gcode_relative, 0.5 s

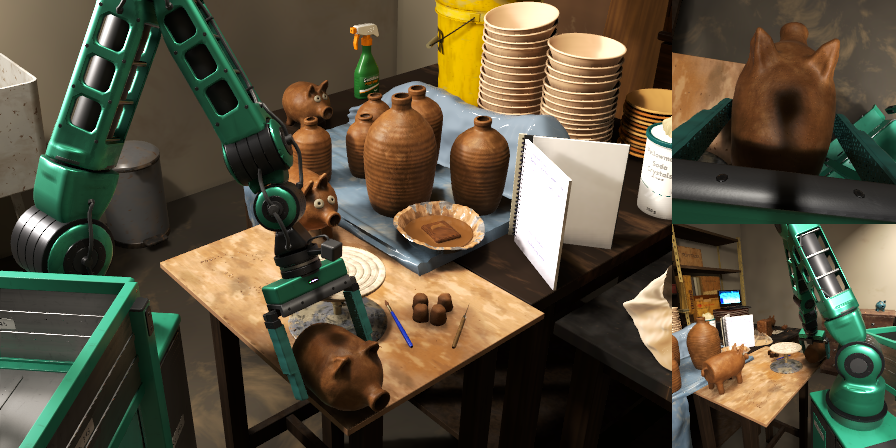R 192 -499 40, -33 -33 -88, -71 70 0, 128. Camera -724 -623 830, 86 11 -49, 12 -99 -2

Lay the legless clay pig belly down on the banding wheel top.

G91 G1 X0.0 Y0.0 Z0.0 A0.0 B0.0 C0.0 S95.8
